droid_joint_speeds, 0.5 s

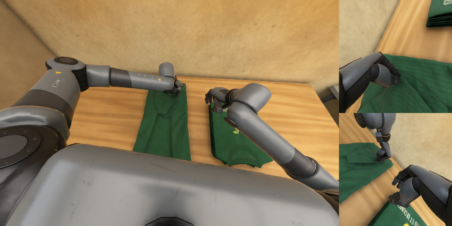R joints 4 53 -30 144 27 -77 38, 435 -144 174, 0 1 -100, 93 38 0, 31, tips 17 23 123, 26 70 124, 6 71 124, -15 70 121. L joints 65 46 -88 99 54 -50 46, 559 44 52, -20 13 -97, -81 54 24, 0, tips 16 -39 124, 24 -51 125, 6 -49 125, -13 -48 121. Torso joints 707. Base. Head 9 62. Camera 114 10 642, 46 7 -88, 16 -99 0

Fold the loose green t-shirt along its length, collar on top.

[0.00, 0.00, 0.00, 0.00, 0.00, 0.00, 0.00, 0.68, 0.000, 0.000, 0.000, 0.000, 0.000, 0.000, 0.000, 0.000, 0.000, 0.000, 0.000, 0.000, -0.01, -0.04, -0.01, -0.05, 0.00, 0.00, 0.00, 1.00, 0.000, 0.000, 0.000, 0.000, 0.000, 0.000, 0.000, 0.000, 0.000, 0.000, 0.000, 0.000, 0.000, 0.000, 0.000, 0.000, 0.00, 0.00]
